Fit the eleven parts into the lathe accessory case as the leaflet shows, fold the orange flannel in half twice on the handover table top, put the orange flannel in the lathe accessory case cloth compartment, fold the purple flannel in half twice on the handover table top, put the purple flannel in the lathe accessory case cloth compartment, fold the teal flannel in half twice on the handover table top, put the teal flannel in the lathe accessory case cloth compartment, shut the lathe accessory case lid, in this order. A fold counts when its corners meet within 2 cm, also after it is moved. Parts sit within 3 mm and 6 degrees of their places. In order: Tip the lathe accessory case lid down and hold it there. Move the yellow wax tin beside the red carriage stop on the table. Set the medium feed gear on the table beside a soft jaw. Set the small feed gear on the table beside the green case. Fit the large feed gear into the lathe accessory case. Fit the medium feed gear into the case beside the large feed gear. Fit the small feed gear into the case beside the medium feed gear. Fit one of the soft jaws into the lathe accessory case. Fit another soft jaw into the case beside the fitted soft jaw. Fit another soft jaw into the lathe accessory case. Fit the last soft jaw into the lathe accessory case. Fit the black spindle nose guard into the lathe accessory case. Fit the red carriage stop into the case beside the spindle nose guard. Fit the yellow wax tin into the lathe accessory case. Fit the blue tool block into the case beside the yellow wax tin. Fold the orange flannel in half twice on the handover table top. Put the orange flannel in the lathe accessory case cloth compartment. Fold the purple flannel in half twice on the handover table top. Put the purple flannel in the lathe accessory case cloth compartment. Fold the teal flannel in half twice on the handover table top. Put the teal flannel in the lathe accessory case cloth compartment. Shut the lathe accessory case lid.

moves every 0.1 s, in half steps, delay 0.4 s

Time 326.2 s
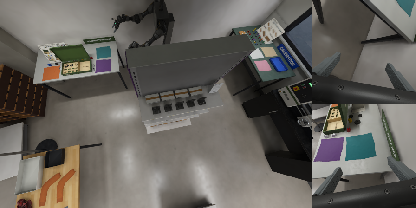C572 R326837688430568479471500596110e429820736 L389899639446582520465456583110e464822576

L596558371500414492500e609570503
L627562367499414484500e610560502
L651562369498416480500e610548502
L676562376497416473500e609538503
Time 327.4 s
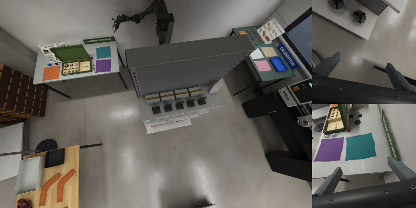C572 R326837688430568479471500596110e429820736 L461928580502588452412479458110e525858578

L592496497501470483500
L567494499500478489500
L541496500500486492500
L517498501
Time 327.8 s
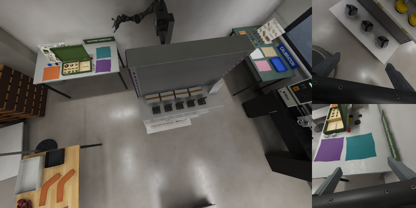C572 R326837688430568479471500596110e429820736 L492929575534585460430495428110e541858579

hold
L500500500500498500500
hold
L500500500500500500500
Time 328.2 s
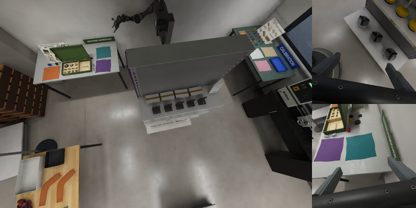C572 R326837688430568479471500596110e429820736 L504928575546582466441500420110e548858579

R520508506 L488494505500510500500
R548520513500502500500 L468484510499526499500
R568532521500504497500 L456476514499536499500
R574534524 L451474515497538500500
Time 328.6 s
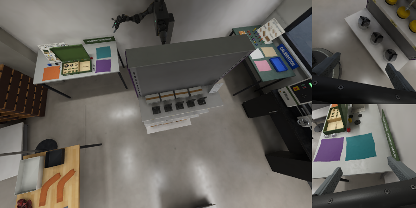C572 R326837688430568479471500596110e429820736 L504928575546582466442500419110e548858579

R575536523500502497500 L450476516499538501500
R576536520500504497500 L450476516499538499500
R576536520e551556526 L450476516499538499500
R574536521501502499500 L450476516499538499500
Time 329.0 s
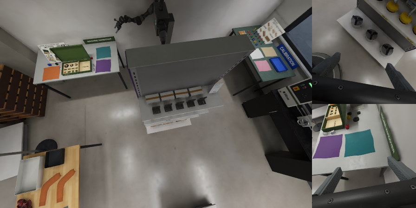C572 R336842691430569480472500596110e434829739 L498925577540581458427500431110e544856576

R575536523501502499500 L450476519500540500500
R577536522500504497500 L450476519500540500500
R575534523500504497500 L451476518499538499500
R574534521500504497500 L451476518499538499500
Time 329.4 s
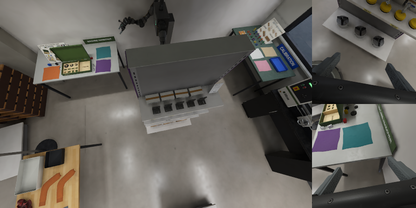C572 R351849695431570481474500597110e445842744 L488920580527580447412499453110e536854571

R574534521 L454476521497538500500
R574536521500502497500 L455474522499538501500
R574536521500502497500 L457474524500538500500
R575538529502504496500 L459474527499538499500
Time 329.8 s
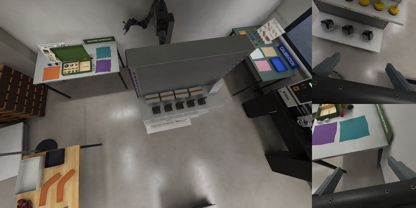C572 R367856700431570483476500597110e457852749 L477915584512580441402500480110e529852568

R501498507499500501500 L513502502499490501500
L527514488
R500502511500500500500
hold
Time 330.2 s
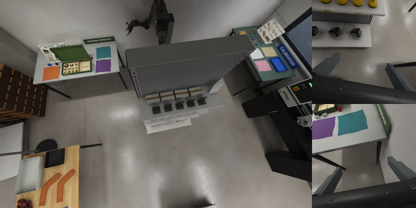C572 R377860702432571484477500597110e467858754 L468910587495579439400500507110e522850565

hold
hold
R505504509
R517510509
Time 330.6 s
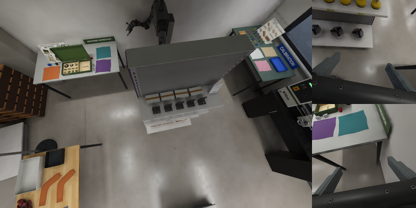C572 R378860701431571483477501597110e467858754 L471912586500579439400499499110e523850566

R531518513500502497500 L503496506
R547528525500504497500e511504539 L501494510
R565534532500504497500e512502551
R505498523497500500500 L503490519 B500500500
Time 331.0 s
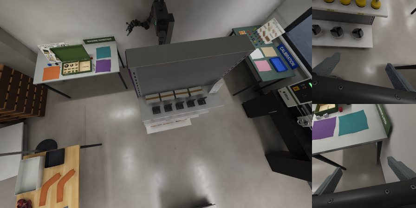C572 R378860701431571483477501597110e467858754 L471912586500579439400499499110e523850566

L505490514
hold
hold
hold
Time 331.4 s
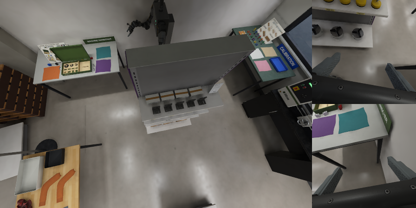C572 R381862699432571484478501597110e469859756 L470913585500580439400499499110e522850566

R498502513 L498494513
R500504511497498500500
R502502514493496501500
R511508509487494501500e551524472
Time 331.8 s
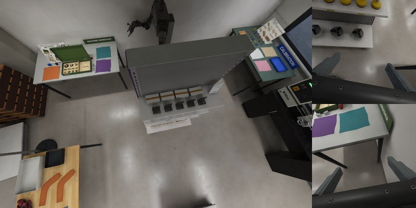C572 R383862699432572483477502597110e469860755 L471912585500579439400499499110e523850565

R523504498486494505500e569530463
R530504500487496507500e584530458
R529506514490500509500e584524461
R521510529493502510500e571516470
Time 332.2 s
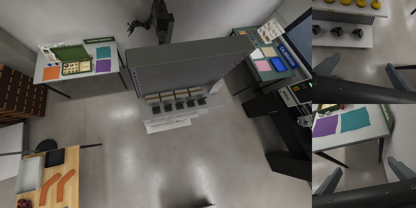C572 R383862700433571479476505597110e471860754 L471911587500579439400499499110e523850565

R513512537495504507500e549510485
R505508526e524504497
hold
hold
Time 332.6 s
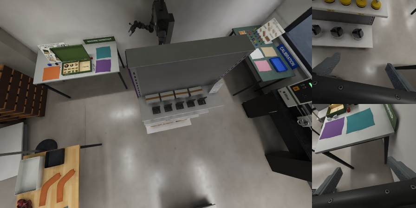C572 R389864701430566472473512595110e487866744 L471912586500579439400499499110e523850565

hold
hold
L498500504
L491500511503504500500
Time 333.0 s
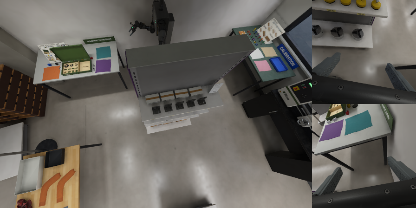C572 R390865706428564472474513596110e494867742 L471911587500579439400499499110e523850565

L481500523509512498500
L467498538513520496500
L455496552517528495500
L442490567521536497500
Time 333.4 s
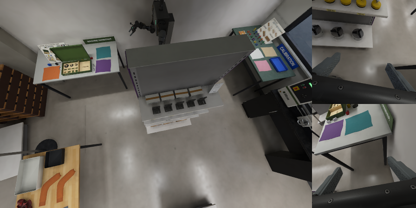C572 R390865705428564472474513596110e494867742 L471912587500579439400499499110e523850565

L433486578524544497500
L424478586524550500500e500534557
L419470586522556504500e502536564
L416462583521560508500
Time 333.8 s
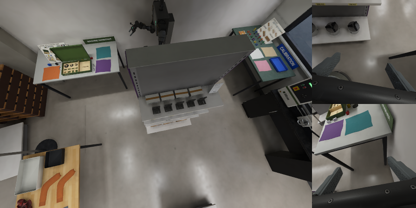C572 R390865705428564472474513596110e494867742 L463911595493585448401501515110e522853569

L413452580518562513500
L416444572513560518500
L420440560506560521500
L424438548500558524500
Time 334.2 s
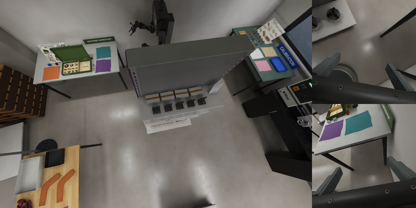C572 R390865705428564472474513596110e494868742 L448906612477592468413495549110e522859580

L431436534496554528500
L441440519493546528500
L453444508489540526500
L460450498486534526500e505506555
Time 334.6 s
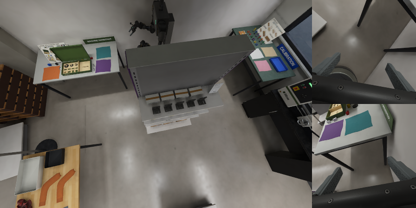C572 R390865705428564472474513596110e494868742 L431895626457590490443481580110e522865596

L468458494483528523500e505504547
L476466489485522519500e507502540
L484472488487516515500e504500531
L488480487490512512500e505500520
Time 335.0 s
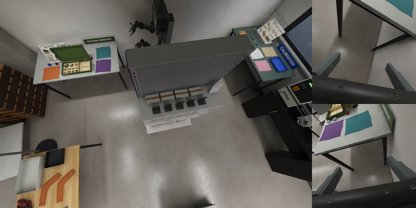C572 R390865705428564472474513596110e494868742 L419882630439579502475479594110e522869612

L493488493493506510500e504500516
L497494494496502504500e504500504
Le500500500
Le499500496
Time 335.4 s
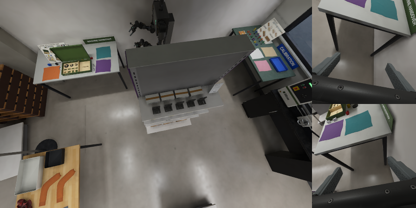C572 R390865705428564472474513596110e494867742 L414876628430571504492486599110e523869622

Le500500497
Le500500497
Le499500499
Le500500500
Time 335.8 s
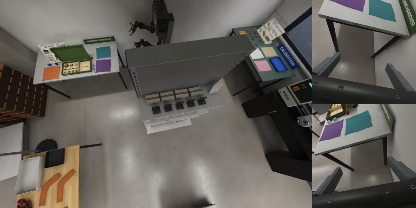C572 R390865705428564472474513596110e494867742 L414875627428570503494489599110e524869625

B498500499
B491500498
B481500495
B469500491
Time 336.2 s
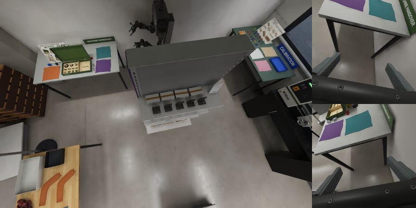C572 R390865705428564472474513596110e494868742 L414875627428570503494489599110e524869624

B459500488
B449501485
B442501483
B436501482
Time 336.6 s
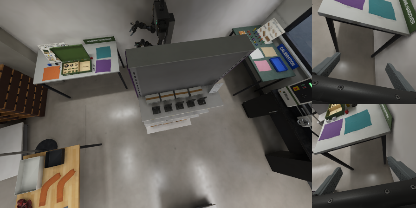C572 R394866707428564473475513596110e498867743 L417876629429570504494489599110e527869625

B431501483
B428501480
B429501480
R504496502 B431501481
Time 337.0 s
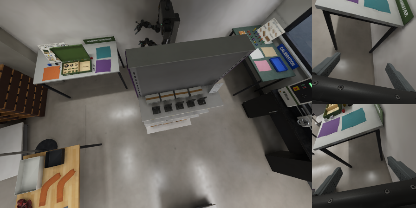C572 R417865717427564476479513597110e519867748 L437875637429570507499489599110e544869629

R497502500 B434501482
B439501483
B446501485
B455501488
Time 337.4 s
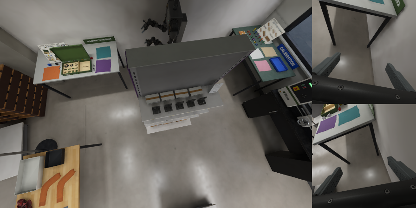C572 R448865727426564480484513598110e551867752 L463875647429569511504489599110e569869632

B465501491
B476500494
B487500498
B495500500
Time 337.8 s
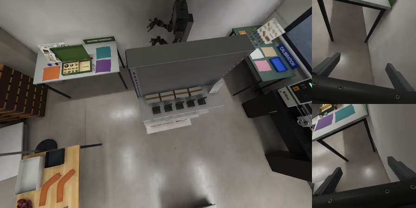C572 R474865734425564483489513599110e579867755 L485875654429569514509489599110e591869634

B495500500
B489500500
B482500500
B476500500
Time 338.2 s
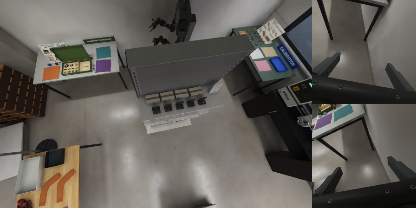C572 R483865737424563484490513599110e591867756 L494874655430569515510489599110e601869634

B470500500
B464500500
B459500500
B454500500
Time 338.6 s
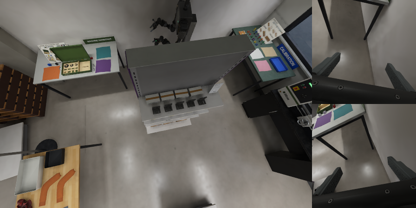C572 R487865737425564484490513599110e595867756 L497875655430570515510489599110e605869634

B450500500
B445500500
B440500500
B437500500
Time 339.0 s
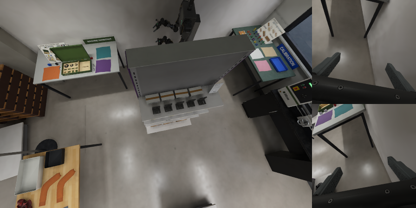C572 R502865736425564484490513599110e609867756 L513875655430570515510489599110e619869634

B434500500
B431500501
B427500501
B425500501
